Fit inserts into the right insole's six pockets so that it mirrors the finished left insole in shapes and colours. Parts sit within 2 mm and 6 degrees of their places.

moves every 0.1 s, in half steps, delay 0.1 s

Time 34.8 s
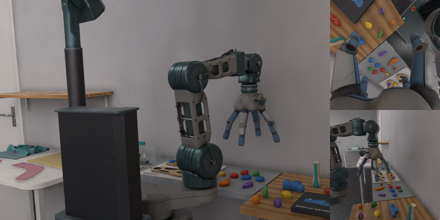C506 R569563582500600500414500551160t500407658i593500658m500593658r407500658e513506537

hold
B500500502
B500500508
B500500518
B500500528
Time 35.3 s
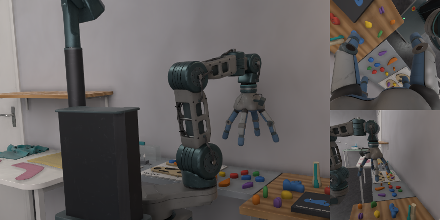C506 R568563583500600500414500550160t500407658i593500658m500593658r407500658e513506537

R499500502 B500500535
B500500542
B500500549
B500500556
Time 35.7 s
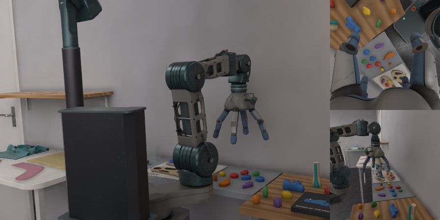C506 R560563594500600500408500540160t500407658i593500658m500593658r407500658e511506541

B500500562
B500500567
R497500501 B500500572
B500500576
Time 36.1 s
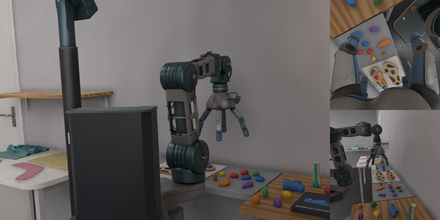C506 R544563610500600500402500522160t500407658i593500658m500593658r407500658e506505548

B500500579
B500500581
B500500582
B500500583
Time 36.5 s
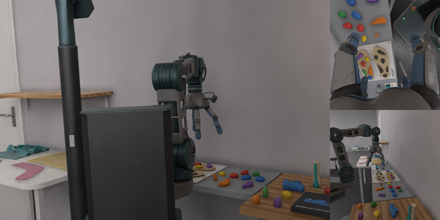C506 R520563624500600500400500498160t500407658i593500658m500593658r407500658e498506556

B500500582
B500500580
B500500577
B500500574
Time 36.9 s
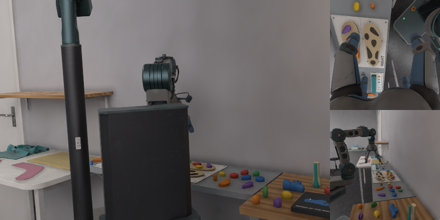C506 R493563633500600500404500473160t500407658i593500658m500593658r407500658e489506561

B500500570
B500500565
B500500559
B500500552
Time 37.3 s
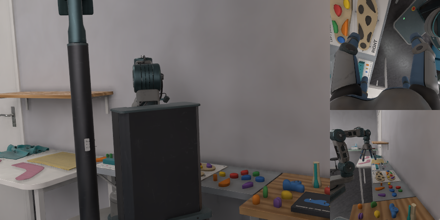C506 R469563635500600500411500454160t500407658i593500658m500593658r407500658e479506564

R502500501 B500500545
B500500537
B500500529
B500500521
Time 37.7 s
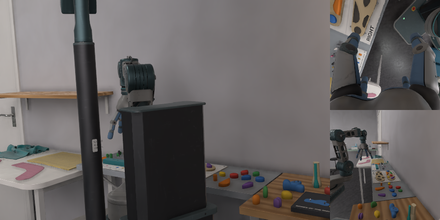C506 R454563634500600500418500443160t500407658i593500658m500593658r407500658e473506565

B500500513
R503500499
hold
hold
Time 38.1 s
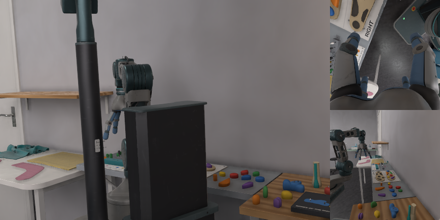C506 R451563634500600500420500440160t500407658i593500658m500593658r407500658e471506565

hold
hold
B503500500
B512500500
B523500500
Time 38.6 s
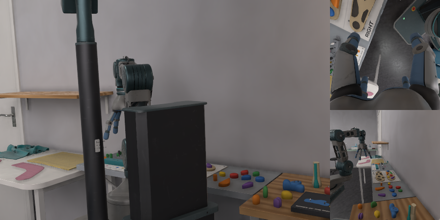C506 R451563634500600500420500440160t500407658i593500658m500593658r407500658e471506565

B534500500
B544500500
B553500500
B559500500
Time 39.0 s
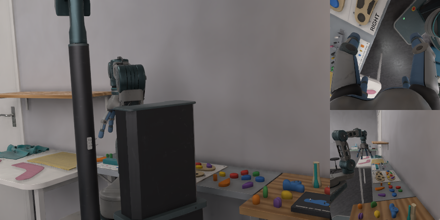C506 R443563645500600500420500440160t500407658i593500658m500593658r407500658e463506576

B563500500
B565500500
B565500499
B563500499
